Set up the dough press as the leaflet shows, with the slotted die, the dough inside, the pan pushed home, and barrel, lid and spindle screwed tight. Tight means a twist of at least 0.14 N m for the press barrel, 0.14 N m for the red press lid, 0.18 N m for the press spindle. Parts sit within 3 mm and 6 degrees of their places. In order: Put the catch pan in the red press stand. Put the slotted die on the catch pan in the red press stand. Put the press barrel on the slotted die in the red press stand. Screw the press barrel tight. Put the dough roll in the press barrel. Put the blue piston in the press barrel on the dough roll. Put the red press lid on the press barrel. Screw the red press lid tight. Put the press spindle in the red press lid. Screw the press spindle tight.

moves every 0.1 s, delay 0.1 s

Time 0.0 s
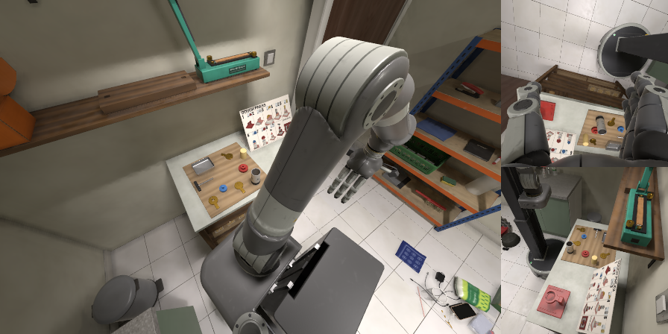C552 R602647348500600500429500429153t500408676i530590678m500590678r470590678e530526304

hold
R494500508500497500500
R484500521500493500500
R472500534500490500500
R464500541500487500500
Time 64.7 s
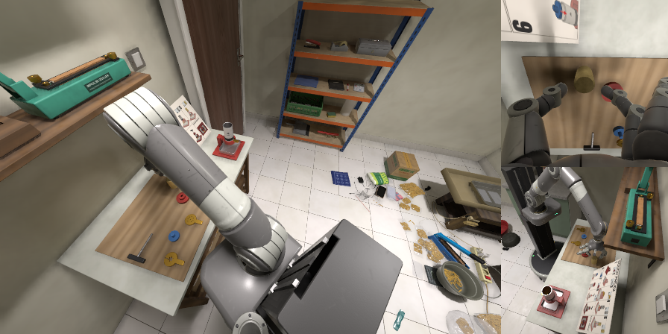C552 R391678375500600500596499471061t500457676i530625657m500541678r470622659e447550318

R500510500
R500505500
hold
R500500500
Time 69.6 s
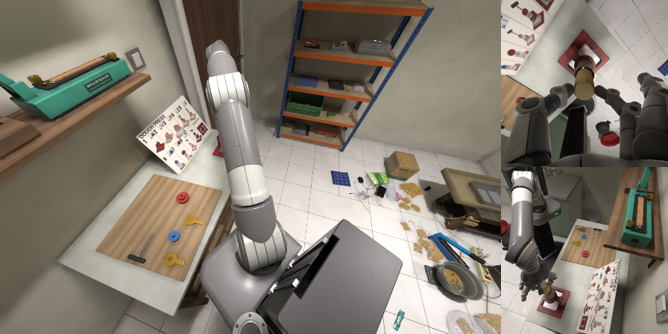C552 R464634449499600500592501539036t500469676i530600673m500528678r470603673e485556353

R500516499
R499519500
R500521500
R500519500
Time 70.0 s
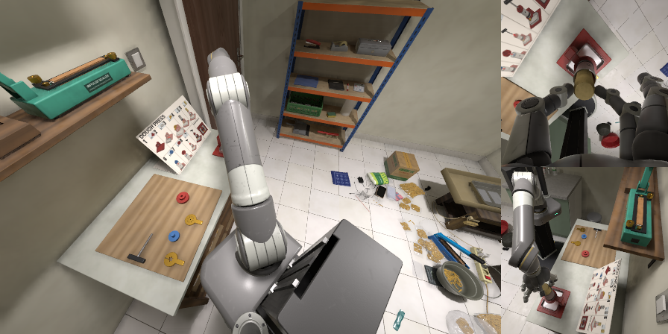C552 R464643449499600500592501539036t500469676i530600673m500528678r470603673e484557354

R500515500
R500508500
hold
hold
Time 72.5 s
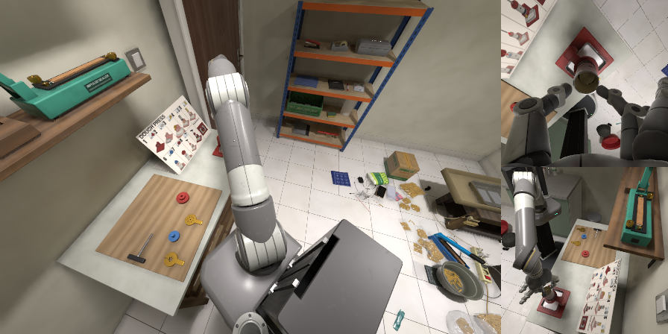C552 R464645447499600500592501539043t500465676i530624657m500532678r470620661e484556353

R480500450t500505500
R478505442t500507498i500498502m500489497r500504497
R477509439t500502500i500501500m500499500r500505496
R476511439t500501500m500501500e500476465
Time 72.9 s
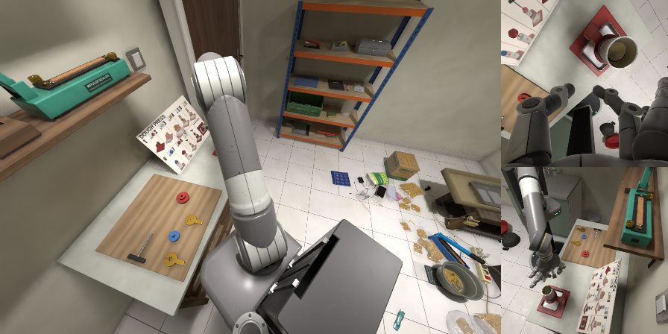C552 R454647421498600501592501539027t500472675i530624658m500522677r470622659e482539334

R476513439
R477514439
R477515439499500499500r500502498
R477515440
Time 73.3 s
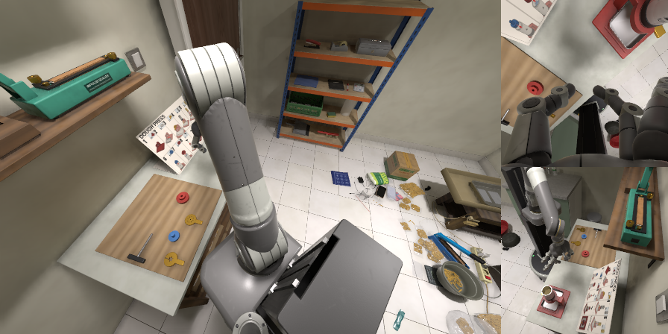C552 R445653397499600501592501539032t500471676i530624658m500526678r470623658e482533322

R477516441
R477517441
R477517441
R477517441
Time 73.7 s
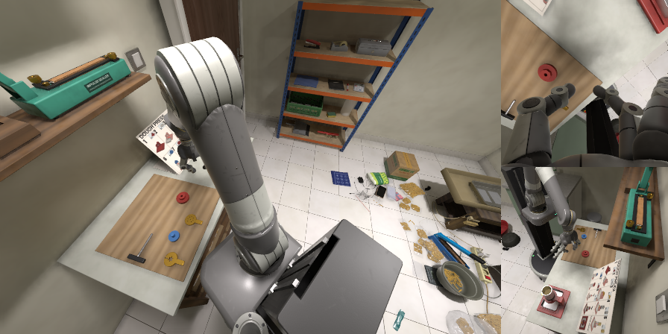C552 R433661368499600501592500539032t500471676i530624658m500526678r470623659e481528308

R478517441
R478518441
R477518441
R477519441
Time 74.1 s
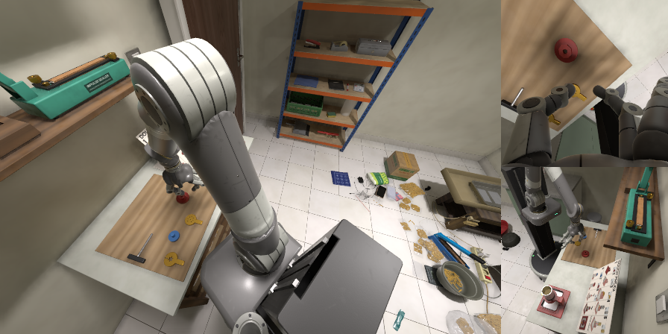C552 R425668344500600501592500539032t500471676i530624658m500526678r470623659e478527303

R478519441
R478519442
R480517447e483505492
R483514455499500500500
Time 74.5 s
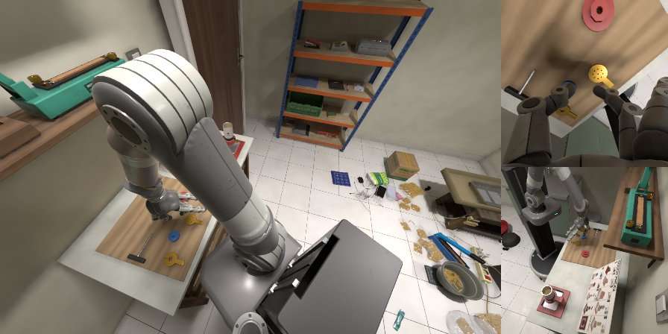C552 R415677318500600501592500539032t500471676i530624658m500526678r470623659e471528297

R488510468
R492507480
R496503491
hold
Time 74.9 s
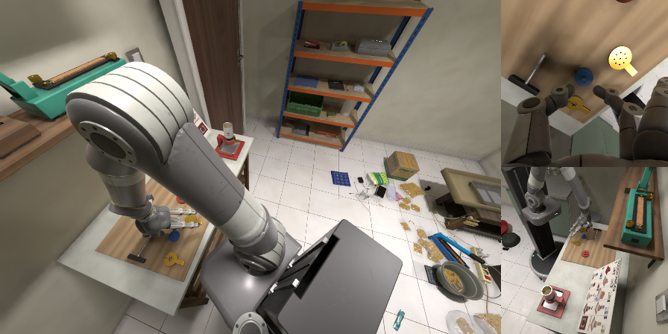C552 R410681306500600500592500539032t500471676i530624658m500526678r470623659e465530294

R500500500
hold
R500502500
R502510501
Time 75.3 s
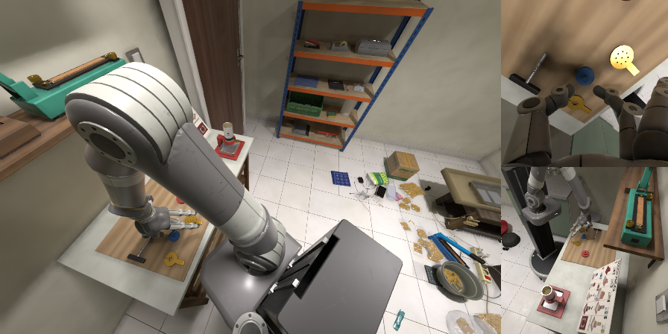C552 R410681305500600500592500539032t500471676i530624658m500526678r470623659e464530294

R503518502
R502522501
R501522500
R500517500
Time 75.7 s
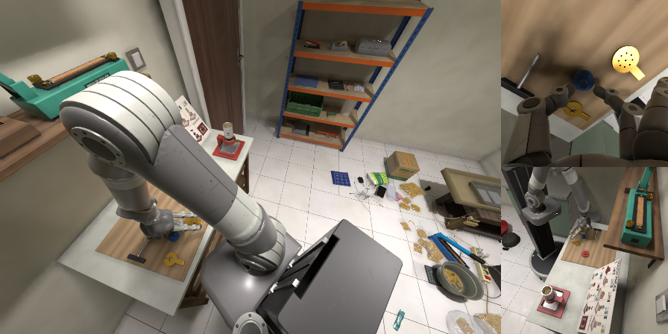C552 R411690306500600500592500539032t500471676i530624658m500526678r470623659e457534296

R500511500
R501506500
hold
hold
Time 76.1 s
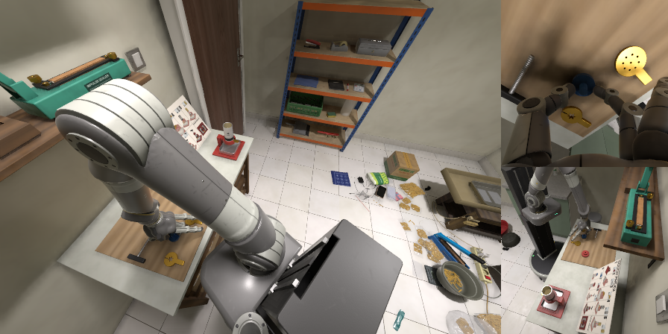C552 R411693306500600500592500539032t500471676i530624658m500526678r470623659e455536297

hold
Rt500504500m500495500r500502498
hold
Rt500504500
Rt500504500m500495500
Rt500504500m500495500
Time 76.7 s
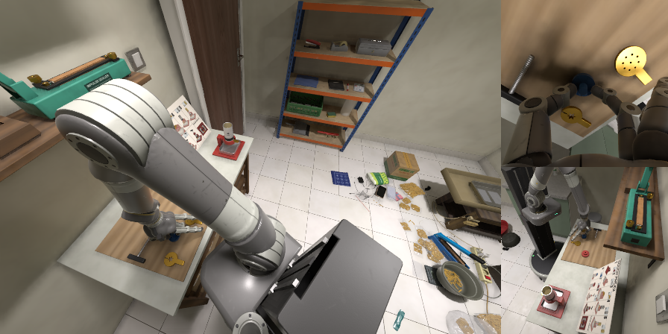C552 R411693306500600500592500539024t500474676i530624658m500522678r470622659e455536297

Rt500504500m500495500
Rt500504500m500495500
Rt500504500m500495500
Rt500504500m500495500
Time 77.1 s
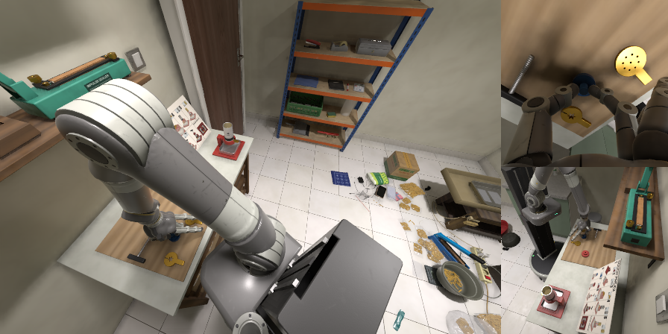C552 R411693306500600500592500539014t500479676i530624658m500516678r470622659e455536297

Rt500502499i500500499m500496498r500502498
Rt500505498i500498502m500491496r500499500
Rt500508496i500494505m500486493r500495504
Ri500492506r500493506
Rt500509497i500491507m500486495r500494505
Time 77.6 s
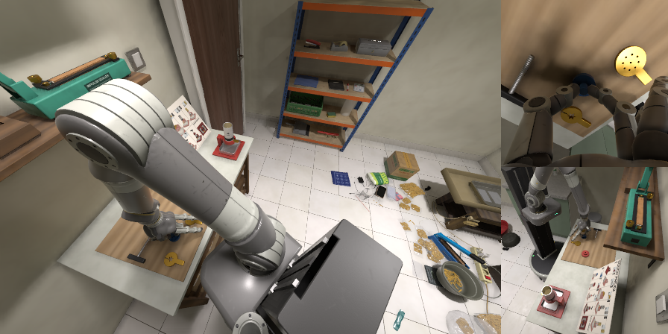C552 R411693306500600500592500539011t500480675i530619662m500514677r470616664e455536297

Ri500492506r500495503
Ri500492505r500495503
Rm500486494
R500497500i500495503r500501499
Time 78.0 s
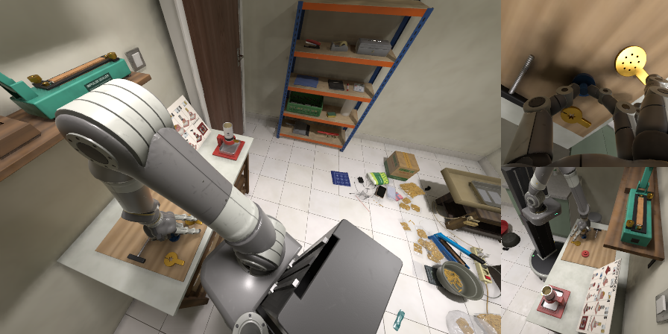C552 R411693306500600500592500539011t500480675i530610669m500514678r470607671e455536297

R500491500i500493504
R501488503
R503489508500499500500
R507487519500498500500i500497502
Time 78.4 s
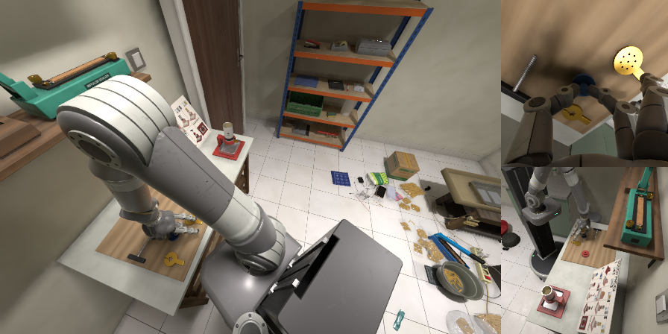C552 R411690306500600500592500539011t500480675i530602673m500514678r470603674e457534296

R513482534500498499500
R517478544500497499500
R518476549501495499500i500500499
R519475551501494498500
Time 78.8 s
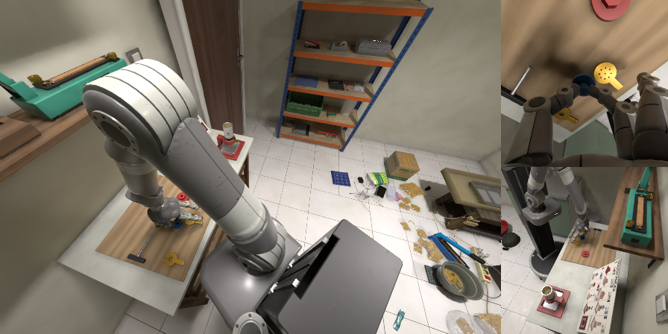C552 R416683320500600500591500542011t500480675i530600675m500514678r470602674e466531300

R519475551501494498500
R519475551501494498500i500496501
R519476551501493498500
R519476551501491498500
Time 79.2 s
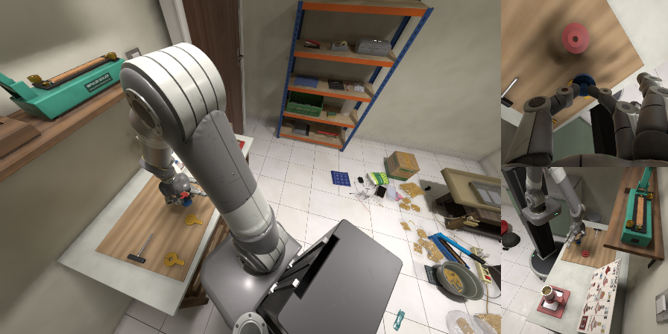C552 R424671342502600501586497551011t500480675i530599674m500514678r470602674e476528303

R519476551502491497500
R519476552502490497500
R519477551502489497500e509502513
R520478551502490498500
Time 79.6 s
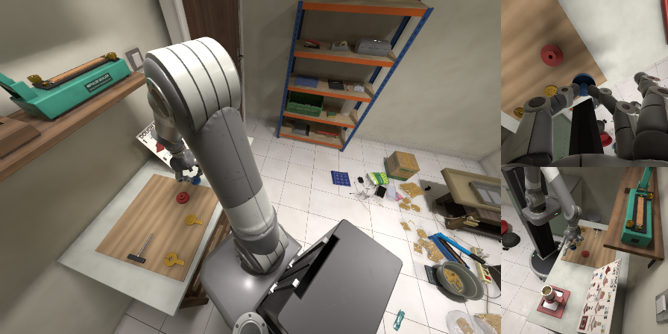C552 R434659368505600504576493564011t500480675i530595675m500514678r470602674e482528309

R520479552502490498500
R519479551503489498500
R519479552503489498500
R520480552502491498500
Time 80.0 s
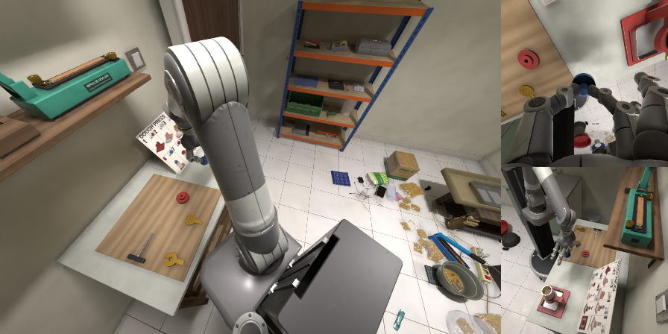C552 R442651388507599508566490574011t500480675i530595675m500514678r470602674e483529314

R520482553502492498500
R520483554502492499500
R520484553502493499500
R521486554502494499500
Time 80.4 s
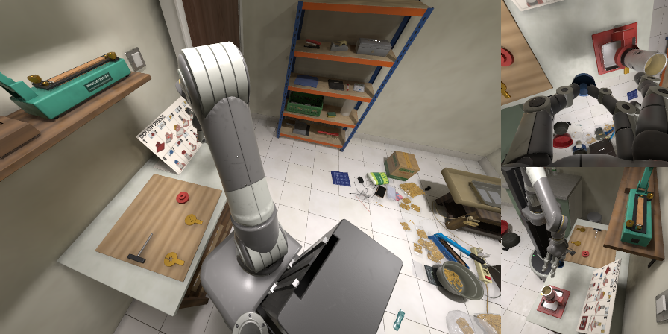C552 R452641415508599511554486583011t500480675i530595675m500514678r470602674e484534326

R521489555502495499500
R520494553502496499500
R518500547502496500500
R514504537502497500500
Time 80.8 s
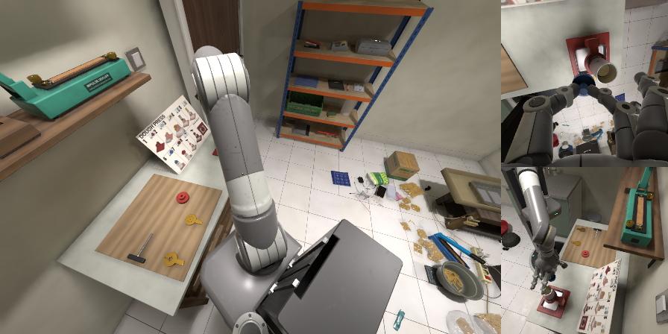C552 R460638436509599513548484586011t500480675i530595675m500514678r470602674e484541337

R510505525
R505505514501499500500
hold
hold
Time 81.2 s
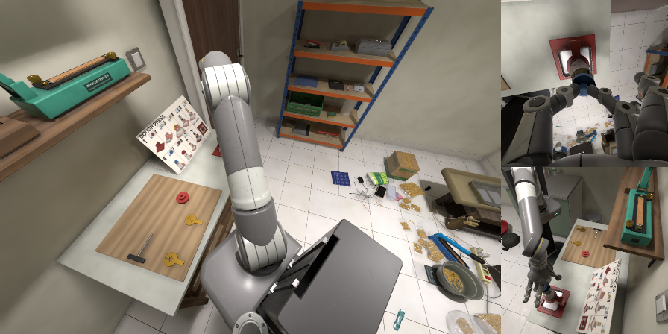C552 R464640449508599514545484588011t500480675i530595675m500514678r470602674e485549346

hold
R499499499501500500500
R500500500
hold
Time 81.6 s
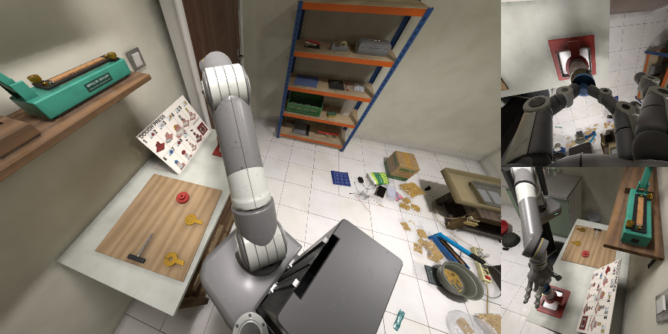C552 R464640448508598515545483588011t500480675i530595675m500514678r470602674e485548345

R500504500
R500510500
R500512500
R500509499
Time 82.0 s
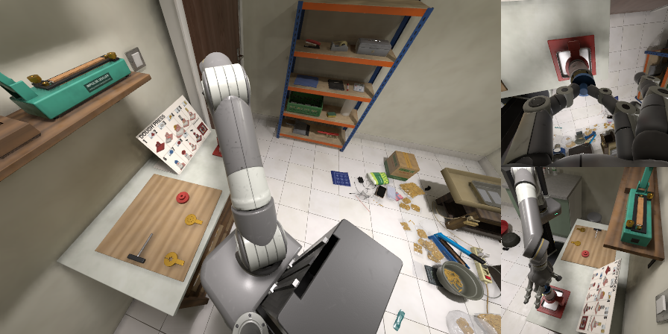C552 R464642449508598515545483588011t500480675i530595675m500514678r470602674e484549346

R499505499501500501500
R499503499e504499501
R500501499499500500500
R500501499
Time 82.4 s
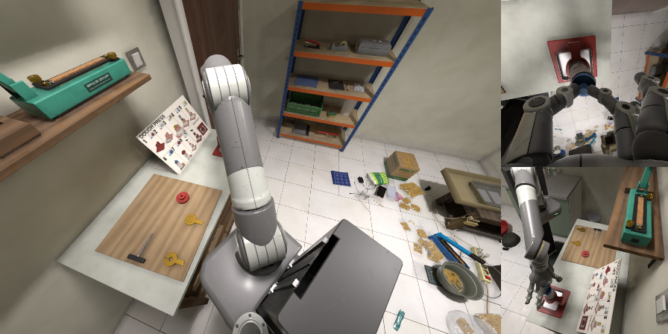C552 R464645448507598516545482588011t500480675i530595675m500514678r470602674e485549346

R500501500499500501500
R500500500498500501500
R500500500498500501500
R500501500498500501500
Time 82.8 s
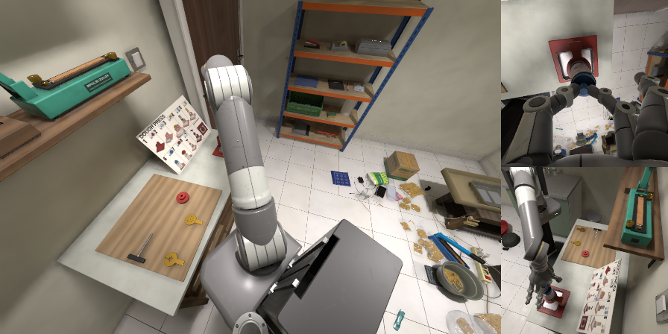C552 R464645448507599513545485588011t500480675i530595675m500514678r470602674e486550347

R500501500
R500501500498500501500
R500501500498500501500
R500501500498500501500
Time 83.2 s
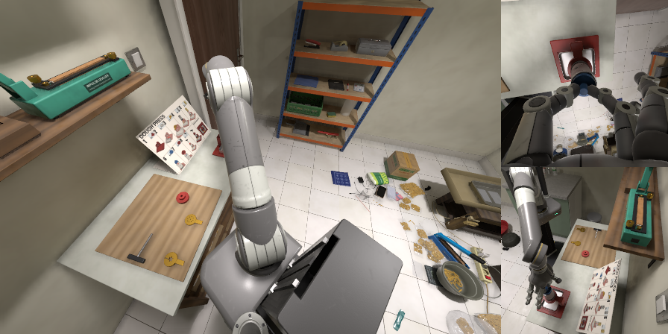C552 R464646448505599511545488588011t500481675i530595675m500514678r470602674e486551349

R500501500498500501500
R500501501498500501500
R500501501498500501500
R500501501498500501500
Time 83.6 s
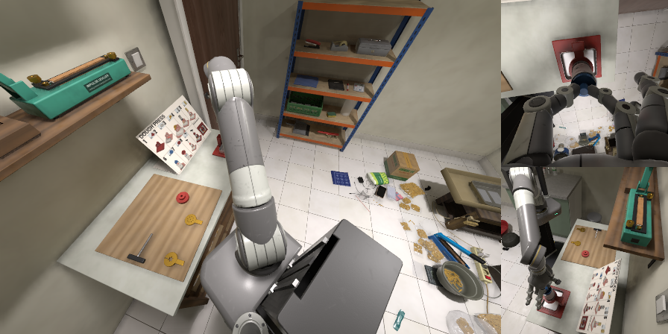C552 R464646449504600508545491589011t500481675i530595675m500514678r470602674e486553350

R500501500498500502500
R500501501498500502500
R500501501498500501500
R500502501498500501500
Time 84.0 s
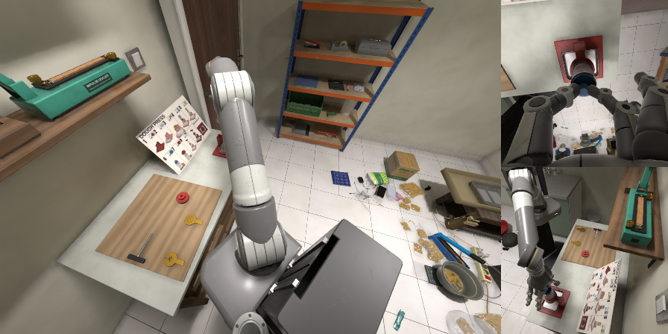C552 R464647449502600505546494589011t500481675i530595675m500514678r470602674e487555352

R501502501497500501500
R501502501497500502500
R501503502
R501505501499500501500
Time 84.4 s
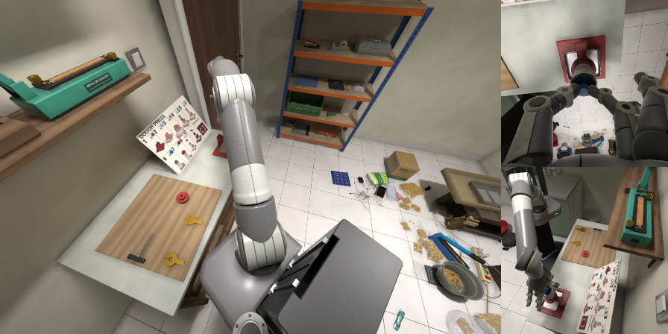C552 R465648449500600501546499589011t500481675i530595675m500514678r470602674e488558355

R500505500
hold
hold
hold
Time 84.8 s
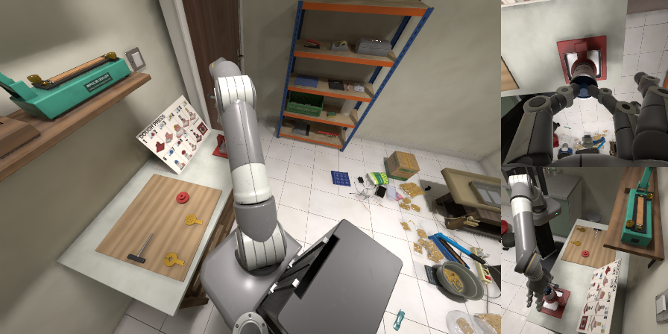C552 R465649450499600500546500589011t500481675i530595675m500514678r470602674e488558356

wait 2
Rt500504498m500493497r500503498
Rt500501500m500499500r500501500
Rt500498500m500501500
Rt500497500m500503500r500501499
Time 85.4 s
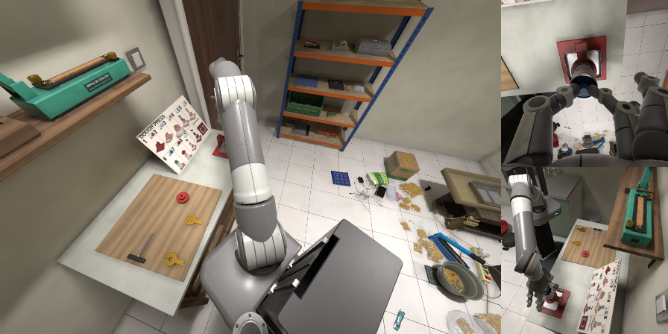C552 R465649450499600500546500589013t500480676i530595675m500516678r470602674e488558356

Rt500497500
R500500500t500497500i500502499m500503500
Rt500497500i500505498m500503500r500502499
Rt500497500r500501500
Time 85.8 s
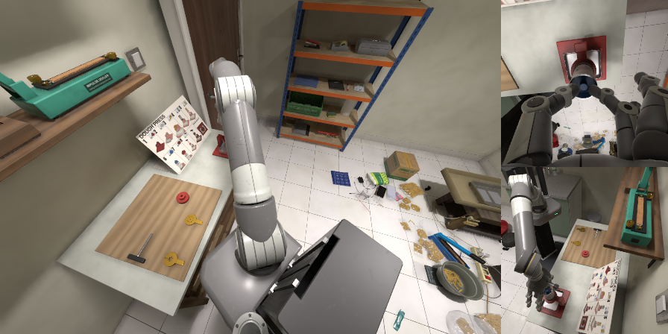C552 R465649450499600500546500589018t500478675i530597675m500519678r470603673e488558356

Ri500504498m500502500r500501500
Rt500496501m500502500r500502499
Rm500502500r500503498
Rm500502500
Rt500496501m500502500
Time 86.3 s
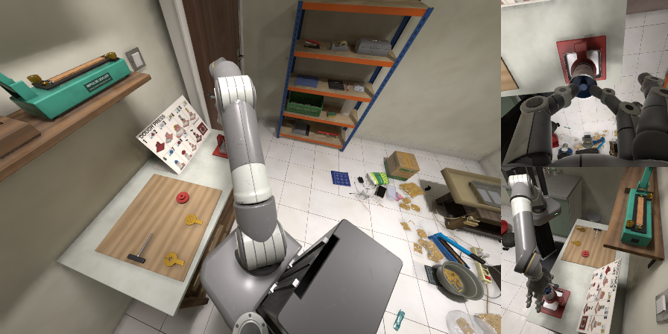C552 R465649450499600500546500589019t500477675i530601673m500520678r470605672e488558356

R500495499r500502499
R500486499i500524484r500515489
R500480500t500503500i500522486m500494499r500519485
R500480500t500510497i500512492m500486495r500513490
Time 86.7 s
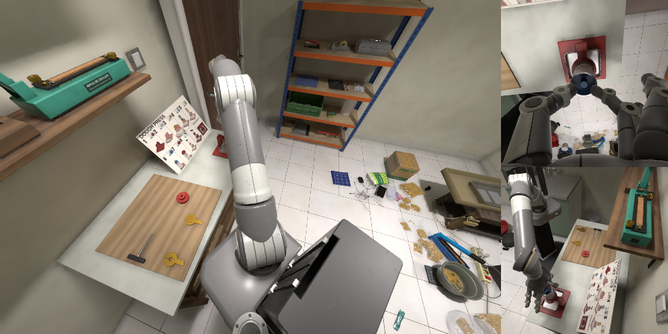C552 R465645450499600500546500589024t500474676i530612667m500521678r470611668e488558355

R500487500t500502500i500507494m500501500r500510492
R500494500m500505502
hold
hold
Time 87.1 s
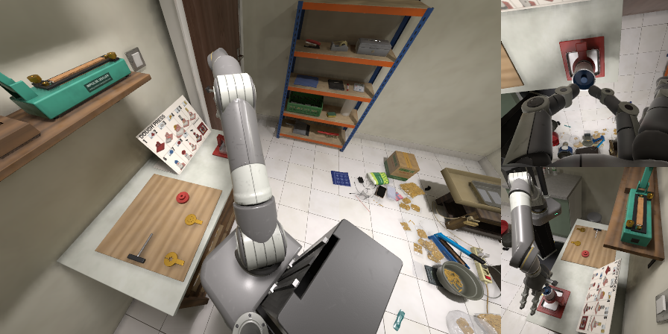C552 R465640450499600500546500589019t500478675i530624658m500520678r470624658e488557354

hold
Rt500496502i500499501m500504501r500499501
Rt500480506i500491507m500520505r500491507
Rt500460507i500479515m500545505r500480514
Rt500443502i500472518m500550503r500472518
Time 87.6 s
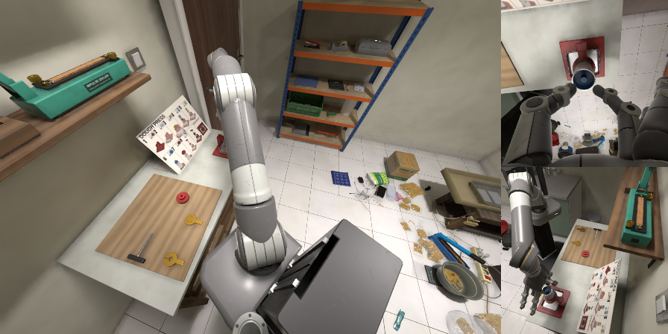C552 R465640450499600500546500589054t500462681i530616664m500539683r470616664e488557354

Rt500448496i500474514m500549495r500474514
Rm500532493
Rt500480494m500518495
Rt500489496i500498501
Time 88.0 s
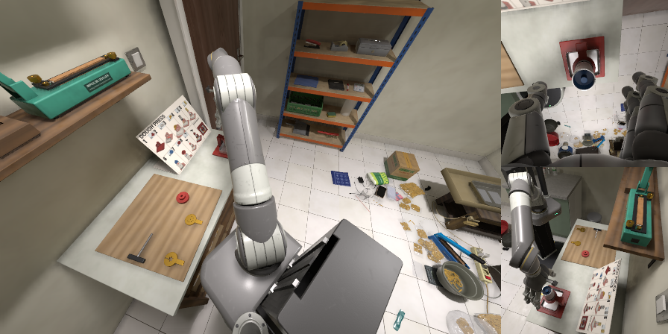C552 R465640450499600500546500589148t500414678i530592677m500586679r470592677e488557354

hold
R497499494500498500500t500506499i500490501m500491500r500491501
R490496484500496500500t500511500i500487501m500488500r500487501
R481495469500492499500t500511500i500488500m500489500r500488500
